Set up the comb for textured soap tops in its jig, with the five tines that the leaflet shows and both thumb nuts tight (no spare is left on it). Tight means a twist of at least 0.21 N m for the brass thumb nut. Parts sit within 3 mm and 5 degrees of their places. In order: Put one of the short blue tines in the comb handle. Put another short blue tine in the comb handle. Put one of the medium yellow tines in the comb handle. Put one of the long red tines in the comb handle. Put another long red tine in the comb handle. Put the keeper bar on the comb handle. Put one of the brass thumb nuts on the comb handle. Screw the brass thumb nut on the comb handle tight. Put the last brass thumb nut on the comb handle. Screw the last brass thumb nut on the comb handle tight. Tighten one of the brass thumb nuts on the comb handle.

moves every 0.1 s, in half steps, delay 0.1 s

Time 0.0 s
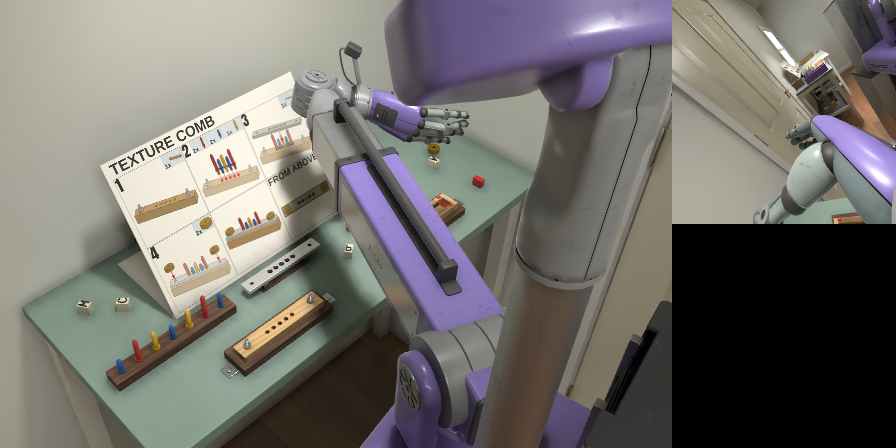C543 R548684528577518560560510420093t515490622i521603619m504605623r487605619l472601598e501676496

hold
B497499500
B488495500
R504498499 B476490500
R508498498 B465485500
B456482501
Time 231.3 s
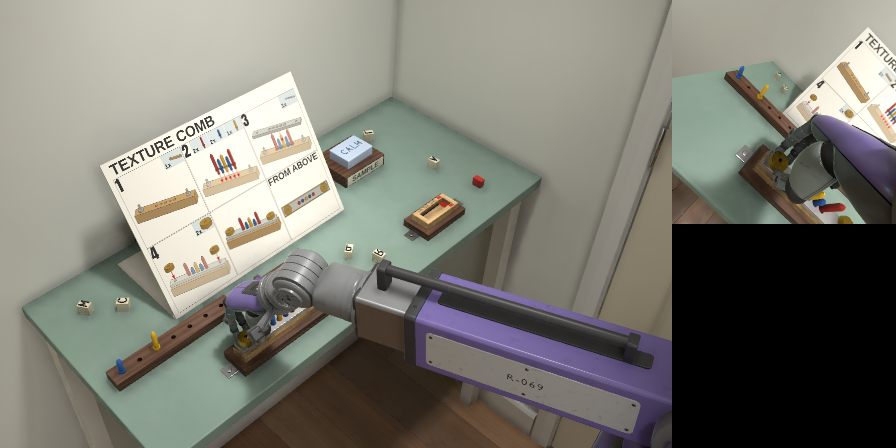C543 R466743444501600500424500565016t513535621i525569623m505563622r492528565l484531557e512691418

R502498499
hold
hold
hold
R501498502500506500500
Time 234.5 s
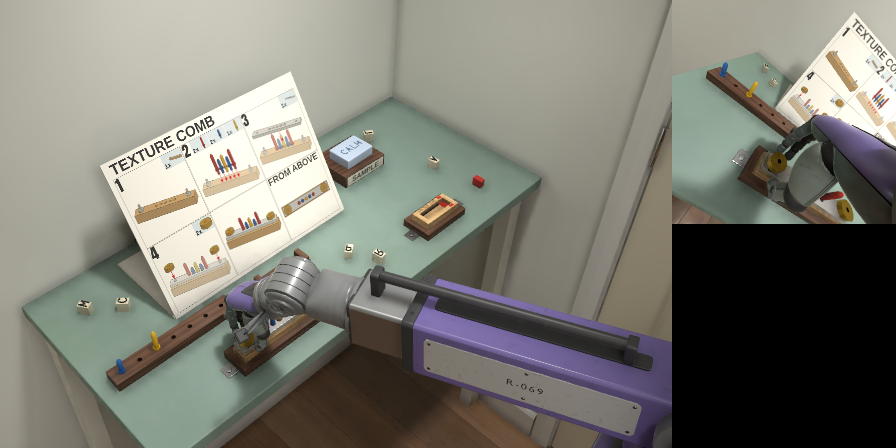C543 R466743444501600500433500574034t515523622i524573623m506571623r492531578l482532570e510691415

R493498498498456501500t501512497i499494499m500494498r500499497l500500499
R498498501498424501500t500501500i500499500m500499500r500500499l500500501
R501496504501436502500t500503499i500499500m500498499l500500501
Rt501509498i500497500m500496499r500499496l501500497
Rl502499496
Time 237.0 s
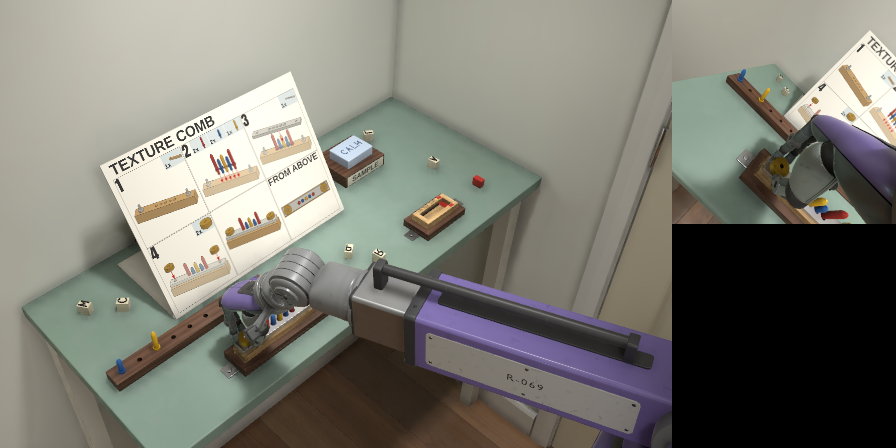C543 R464743444500600500423500564019t511529621i524562623m506564622r492528567l483530558e511691418

Rt509529487i497484495m500487494l500501499
Rt510531486i497483495m499486494
Rr500501498
R502498501500502500500r500501498
R502498501500510500500
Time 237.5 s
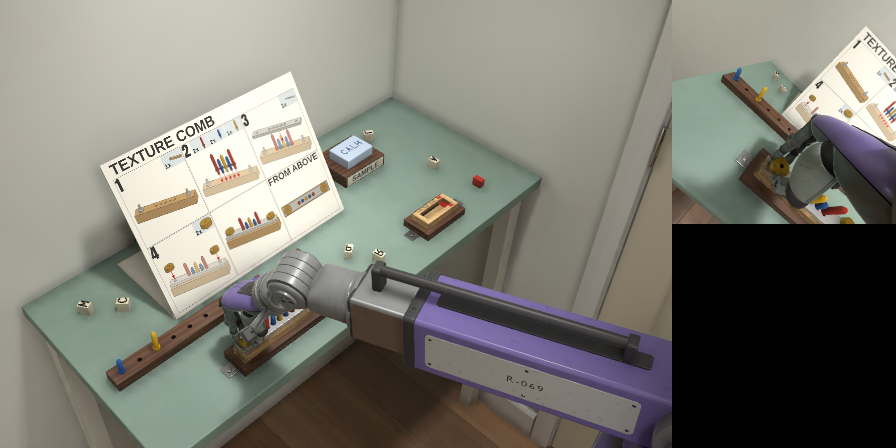C543 R465743444500600500424500565018t511530621i524562623m505564622r492529565l483531557e511691418

R502498501500518500500
R502498501500516500500t511531486r499500498
hold
hold
hold
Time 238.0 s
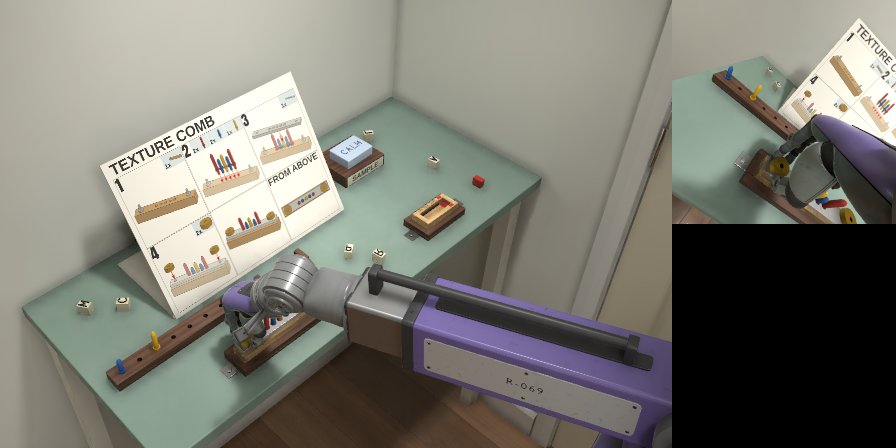C543 R465743444500600500430500571018t512529621i524562623m505564622r492529564l483531556e509691416

R502498501500510500500t512531486i496482494
R502498501500520500500
hold
R502498499500508500500
hold
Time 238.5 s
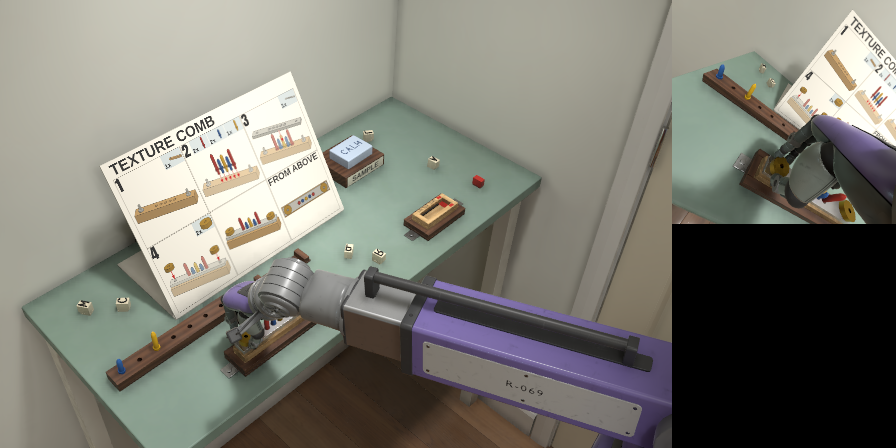C543 R464743444500600500436500577019t513529622i523562623m505564622r492529564l483531556e508691415

hold
Rt509524491i498486496m500490496r500500499
R502498501t503508498i499495499m500496499
Rt500499500i500501500m500501500r499500500l499500500
Rr499500500l499500500
Rt501500500i500501500m500501500r500500499l501500500
Rt501500500r501500500l501500500
Rt501498500i499503500m500503500
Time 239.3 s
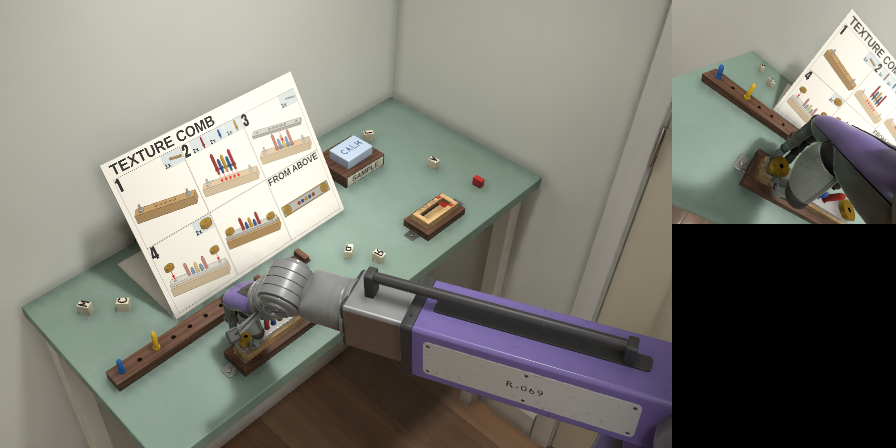C543 R465743444500600500436500577024t512527622i524565623m505566622r492529564l482531556e508691415

Rt502493499i499508500m500507500r500500503l500500502
Rt502494499i500508499m501507500l500500508
Rt502498500i501504500r499502509l500501510
R502494499m501501501l500500505
R502476499m500499501r500501504l500500505
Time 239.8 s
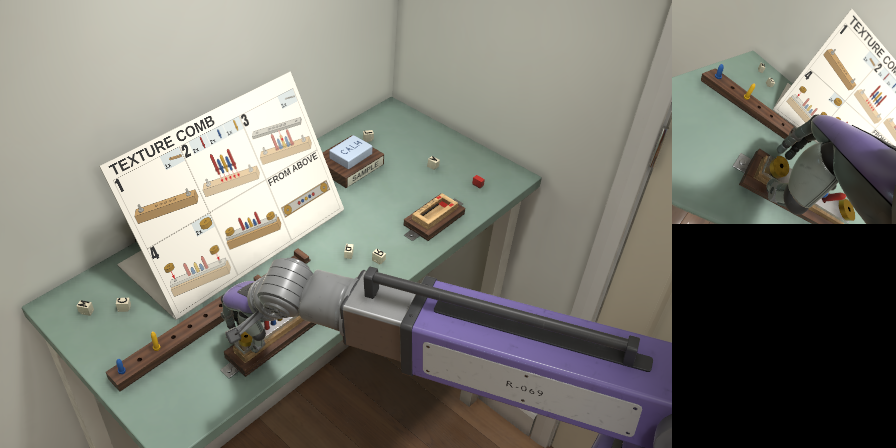C543 R465743444500600500436500577036t515522622i524573623m506573622r491530573l482531564e508690415

R502454501r500501503l500500505
R510436508t500501500r500501503l500501506
R520434520500498500500r500501503l500501502
R544450540500486500500l500501502
R563472560500472500500
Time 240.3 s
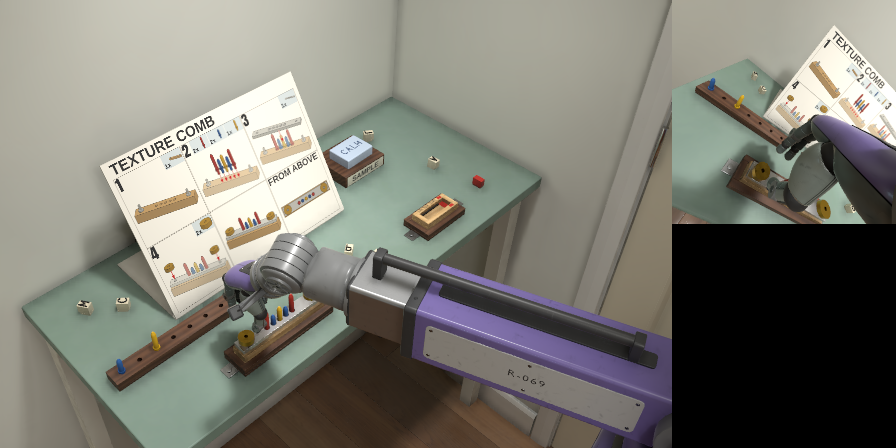C543 R468730447501600500434500575034t515523622i524572623m506572623r492531578l482532569e512680418

R582488578500466500500
R586496583499466502500
R580502576499466502500
R567508565500470500500
R547520546502480499500
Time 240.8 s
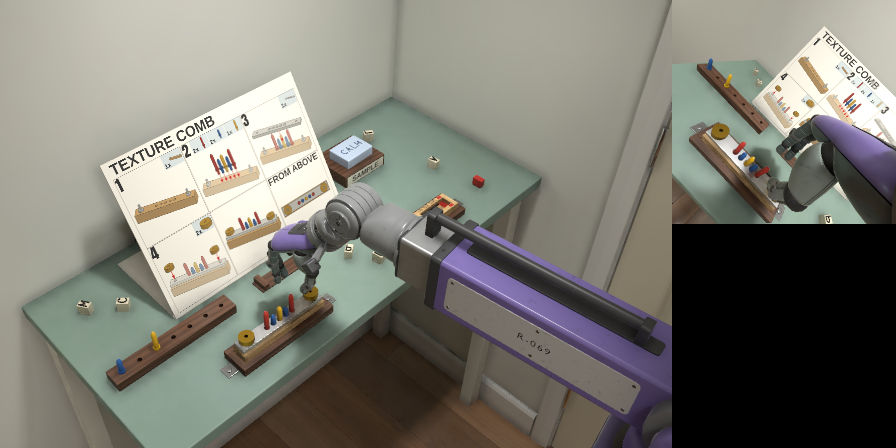C543 R488730467500600500415500552034t515523622i524572623m506572623r492531578l482532570e531680437

R530534527
R516544512
R508546506
R503544503
R502540499
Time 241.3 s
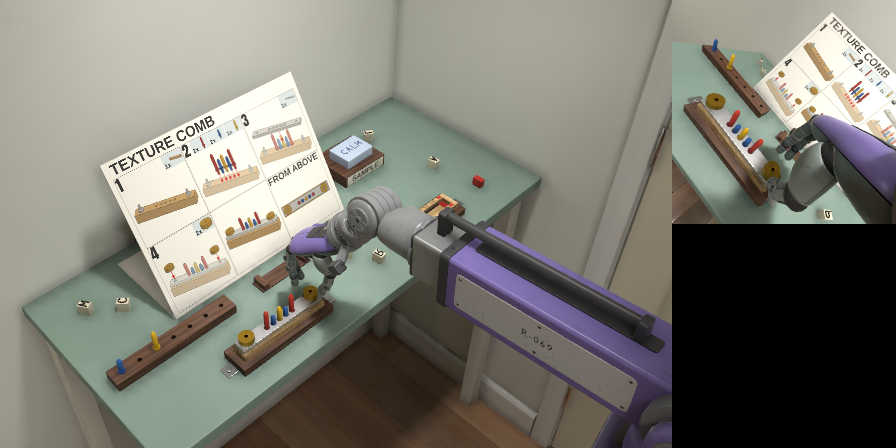C543 R490740469500600500414500550034t515523622i524572623m506572623r492531578l482532570e534688441

R502524499
R502508499
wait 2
Rt500503500i500495500m500496500
Rt500504500i500494500m500494500
Rt500504500i500494500m500494500
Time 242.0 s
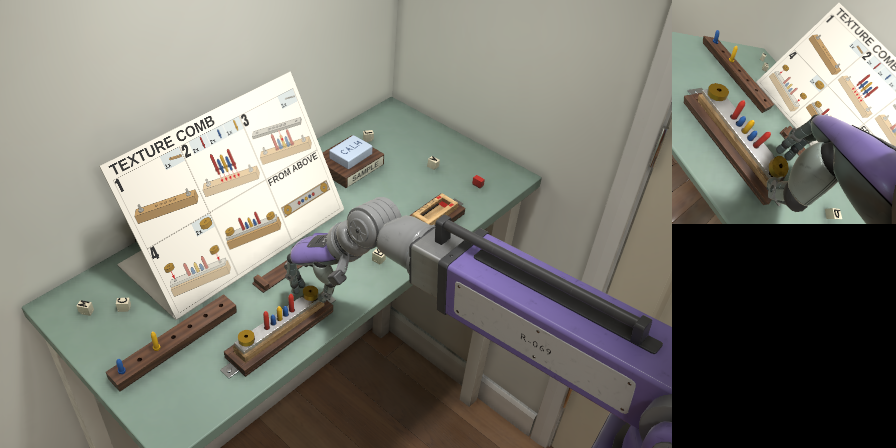C543 R490743469500600500414500551028t515525622i524568623m506568623r492531578l482532570e534691441

Rt500504501i500494500m500494500
Rt500501500i500494499m500494499
Rt500499500i500494499m500494500
Rt501508497i499496499m500496498
Rt502522493i498491498m500492496r500499496l501500497
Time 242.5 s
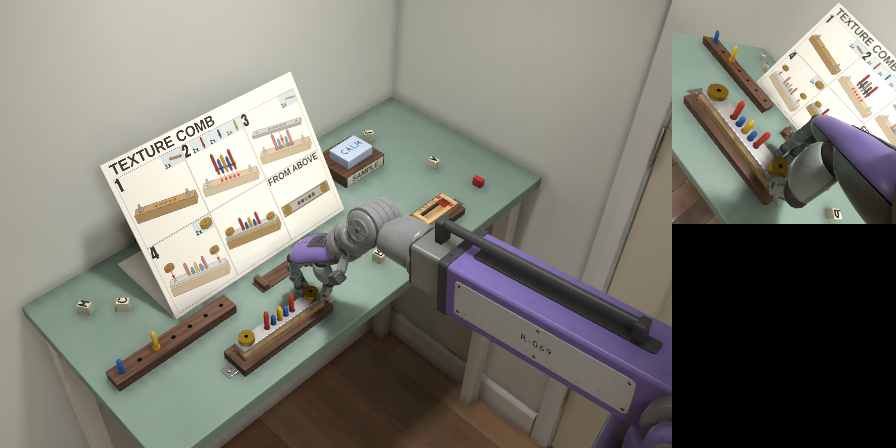C543 R490743469500600500414500551022t515525622i524563623m506562624r492531578l482532570e534691441

Rt504532487i497486496m499487493l502499496
Rt504533486i497483495m499484493r500499496
R502498499500504500500i497482495r500499496l502500496
R500498500500514500500r500499496l502500496
R500498500500522500500m500484492r500499496l501499496
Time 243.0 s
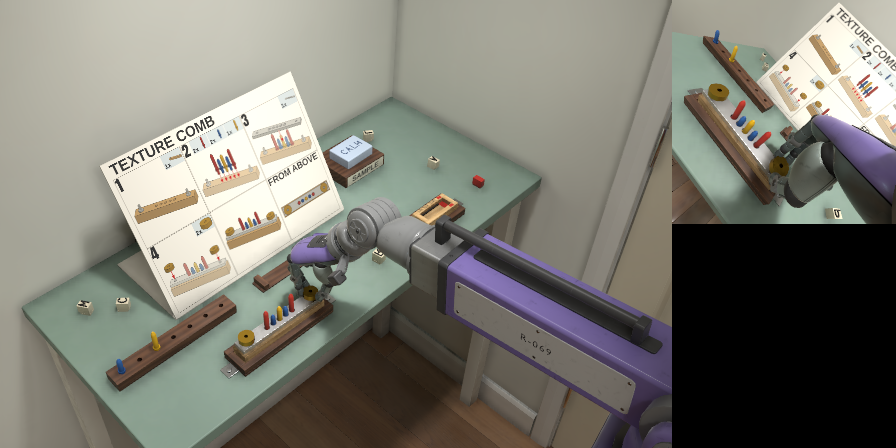C543 R490743469500600500415500552019t515529622i523563623m505562623r492530573l483531565e534691440

R502498501500526500500t505532485i498483495r500499496l501499496
R502498501500526500500
R502498501500526500500i498484495r500499496l500500498
R502498501500526500500
R502498501500526500500t509532485m500483492r500499496l500501498
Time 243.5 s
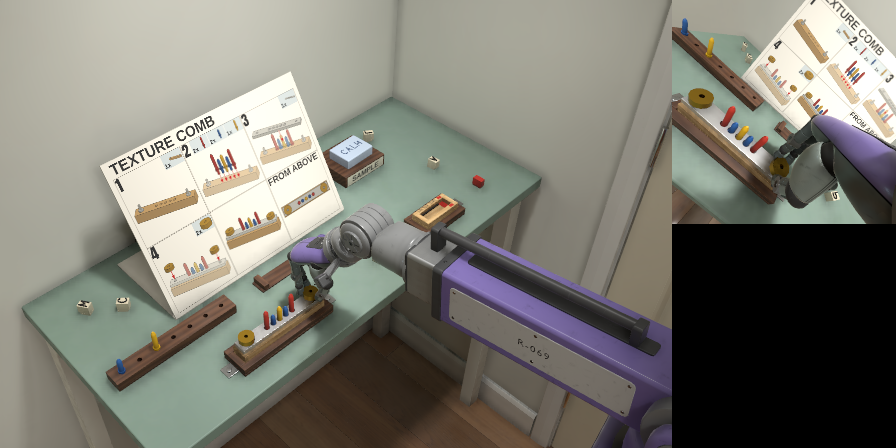C543 R490743469500600500427500569018t511529622i525561623m505563623r492529568l483530559e532691436

R502498499500522500500
hold
Rt512531485r500501498
hold
Ri495483495r499501498
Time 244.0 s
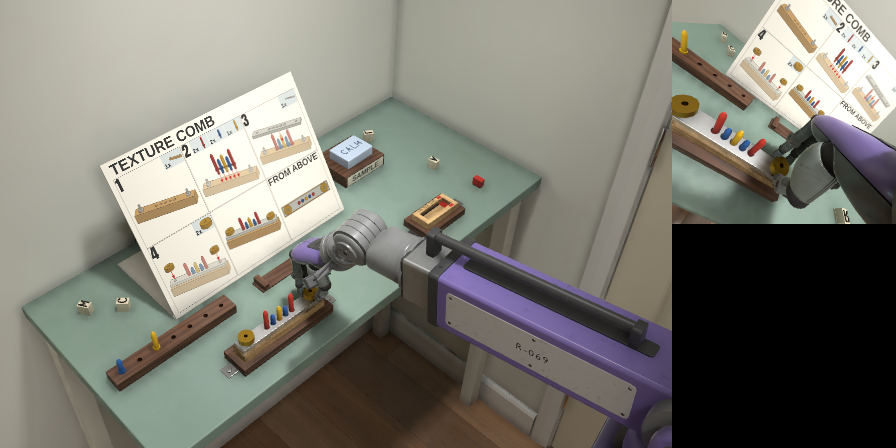C543 R490743469500600500436500577017t510530621i526562623m504563623r492528565l483531557e530691434

R502498501500502500500
R502500501500510500500t513530486i495481494
R502500501500518500500
R502498499500516500500
Rt514531485r500500498l501500500
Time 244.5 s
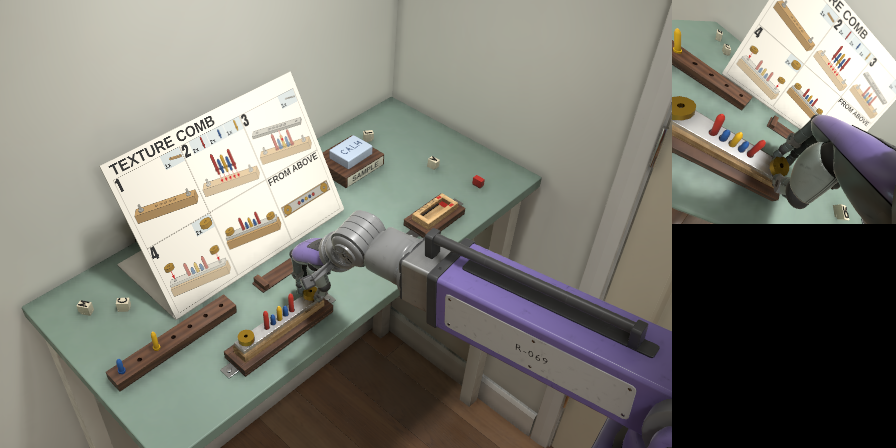C543 R490743469500600500442500581017t510530621i525561623m504563623r492529564l483531557e529691433

hold
hold
Rt508517495i497491498m501491497r500500499
Rt499500500i500499500m500501500r500500501l500500501
Rt500499500i500501500
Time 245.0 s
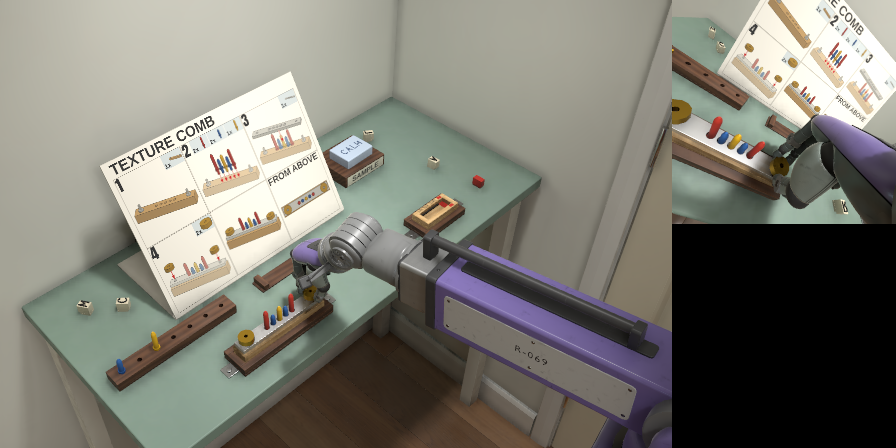C543 R490743469500600500442500582018t510529621i525562623m504563623r492529564l483531556e529691433

hold
Rt502500499i500501500m500500499
R502500501500500500500i500501500m500501499r500500499
Rt502496500i499505501m500505500r499500500
R502496499t504494500i499511500m501508500r500500503l500501504
R500478500500502500500t504492501i498512500m501510501r499502509l500500508
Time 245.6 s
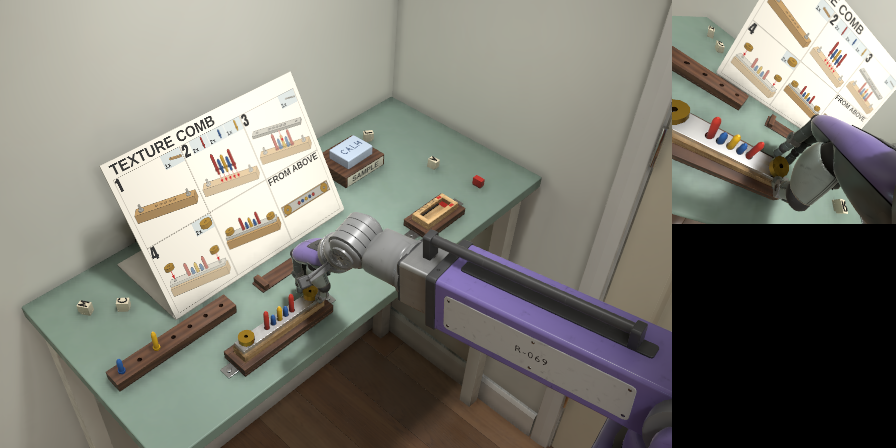C543 R490743469500600500443500582027t511525621i525567623m504568623r492528565l483531557e529691433

R502458499t503492500i499510499m501511500l500501510
R505438503t502492501i499508499m501511500r500501506l500501505
R508428506500498500500t501491500i500509499m501511500r500501503l500501504
R517422516505494503500t501490500i500510500m501511500r500501503
R527420524510490508500t500491500i500508500m501508500
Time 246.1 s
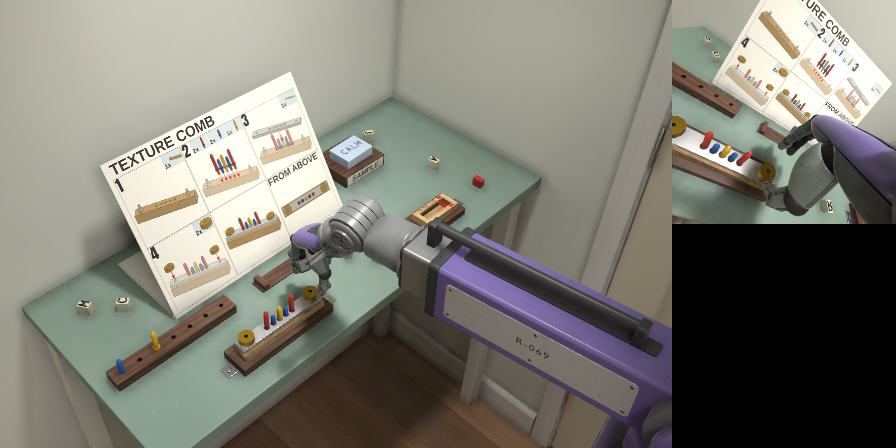C543 R491731470500600500443500582057t515512622i524583623m506585623r492531576l482532567e531679434

R537420530513486509500m500504500l500501502
R542422534513484511500l500500503
R543426536511486510500l500500502
R540432535511488510500m500499500
R530446527508490506500
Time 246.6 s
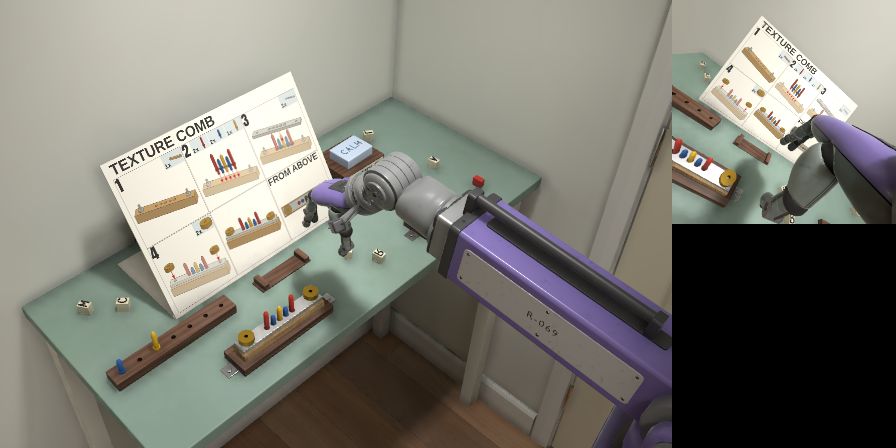C543 R500710479491599510434486574070t515505622i524590623m506591623r491531578l482532570e543668438

R520462520507492504500
R511480510
hold
R502498501
hold
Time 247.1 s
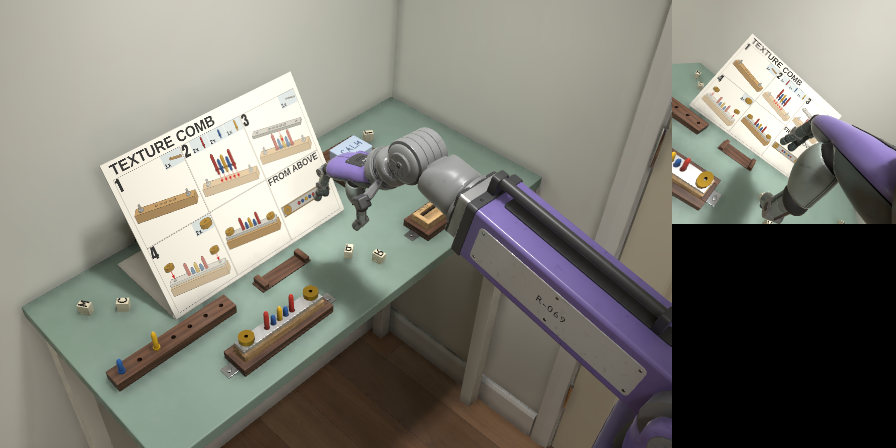C543 R503705481488599512431483571070t515505622i524590623m506590623r491531578l482532570e547665440

hold
hold
hold
hold
hold
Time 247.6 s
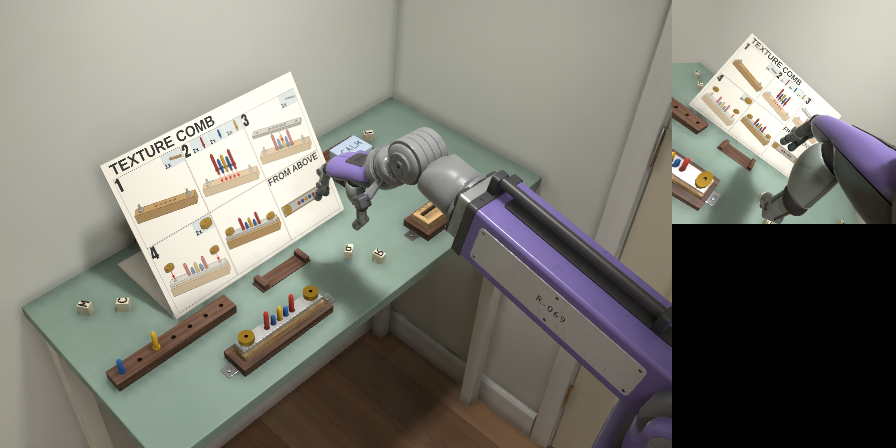C543 R503705482488599513432483571070t515505622i524590623m506590623r491531578l482532570e547665440

hold
hold
hold
hold
hold
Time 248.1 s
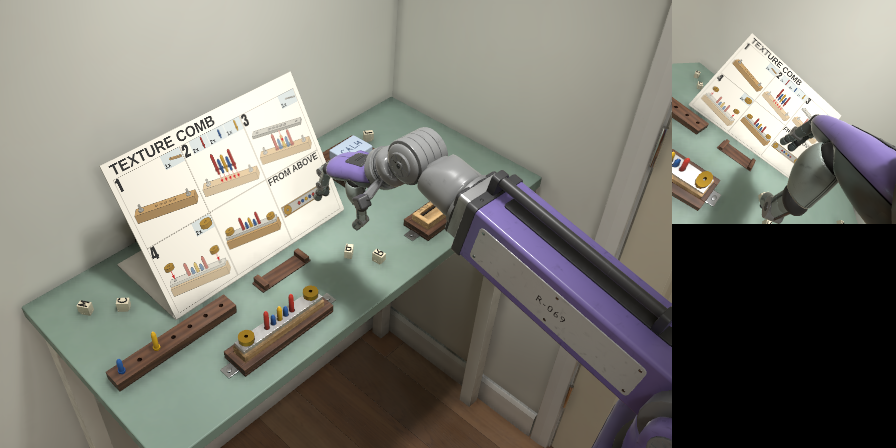C543 R503705482488599513432483571070t515505622i524590623m506590623r491531578l482532570e547665440

done
